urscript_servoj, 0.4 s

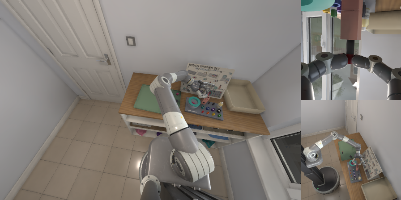R joints -29 83 -59 73 -28 82 -1, 610 -268 1015, -39 -86 -34, 91 -42 0, 6, tips 0 -17 158, 30 104 171, 0 12 160, -30 105 171. Torso joints 866. Base. Camera 11 166 1723, 56 7 -83, 13 -99 0
servoj([-0.5074, 1.4498, -1.0299, 1.2789, -0.4907, 1.4330, -0.0158])
rq_move(245)
set_thumb([0.000, -0.017, 0.158])
set_index([0.030, 0.104, 0.171])
set_middle([0.000, 0.012, 0.160])
set_ring([-0.030, 0.105, 0.171])
set_torso([0.866])
set_base([0.000, 0.000, 0.0000])

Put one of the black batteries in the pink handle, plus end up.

servoj([-0.5040, 1.4599, -1.0246, 1.2715, -0.4875, 1.4320, -0.0083])
rq_move(255)
set_thumb([0.000, -0.014, 0.157])
set_middle([0.000, 0.007, 0.158])
